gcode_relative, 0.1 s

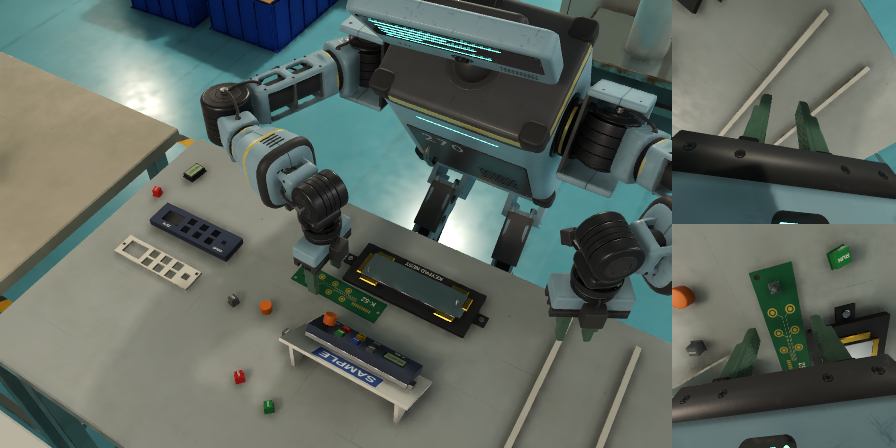R 502 -94 34, 0 -1 -100, -100 3 0, 62. L 453 339 128, -1 0 -100, -49 87 0, 30. Base. Camera 1125 365 1042, -55 -38 -75, -54 84 -3

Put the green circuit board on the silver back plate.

T1 G91 G1 X0.1 Y-0.1 Z-6.7
